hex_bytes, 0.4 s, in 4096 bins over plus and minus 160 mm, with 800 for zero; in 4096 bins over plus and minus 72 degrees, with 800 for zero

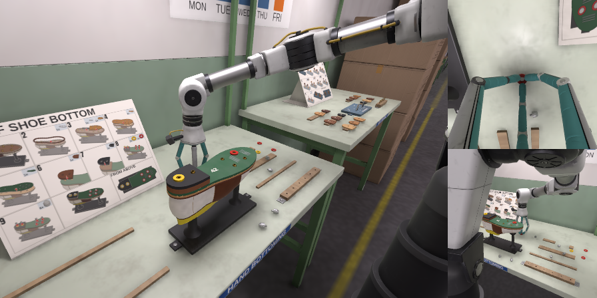R -83 457 668, 0 100 1, -22 -1 97, 11, tips 0 -11 199, 10 6 199, -10 6 199. Base. Camera 482, 2 45 89, 100 -5 0

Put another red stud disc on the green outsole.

7FF7EE6D3800800800FFF800800800800800800800800800800800800
